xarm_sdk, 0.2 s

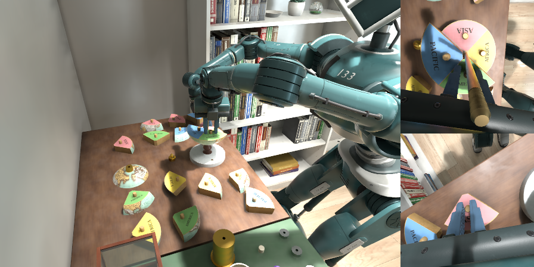R 470 -257 45, -34 -2 -94, -3 100 0, 11. L 467 -54 139, 1 -18 -98, -100 -9 0, 26. Base. Camera 481 727 616, 2 -85 -53, -100 -3 -1
right.set_servo_cartesian([469.8, -257.1, 45.1, -179.7, -19.7, -178.3])
right.set_gripper_position(83)
left.set_servo_cartesian([466.6, -54.3, 138.5, 179.8, -10.2, -85.1])
left.set_gripper_position(199)
base.move(0.0, 0.0, 0.0)

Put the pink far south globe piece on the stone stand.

right.set_servo_cartesian([469.8, -257.2, 62.1, -179.7, -19.7, -178.8])
right.set_gripper_position(0)
left.set_servo_cartesian([466.5, -53.3, 152.5, 179.9, -10.2, -85.1])
base.move(0.0, -0.1, 0.0)
